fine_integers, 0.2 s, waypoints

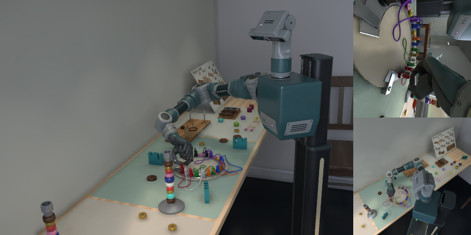R 437 -81 49, 31 69 -66, -92 40 -1, 0, tips 17 40 107, 19 50 108, 7 46 62, -10 43 56, -22 42 51. Base. Camera 679 1215 699, -17 -93 -32, -98 20 -6
43675,-8052,4916,-12984,19702,5755,0,1674,3958,10670,1933,4982,10791,653,4562,6212,-995,4311,5572,-2202,4243,5072,0,0,0

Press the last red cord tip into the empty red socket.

43637,-8176,4188,-12990,19720,5744,10,2085,6069,9150,2438,3076,9170,647,4521,6228,-1007,4306,5562,-2231,4244,4988,0,-38,2
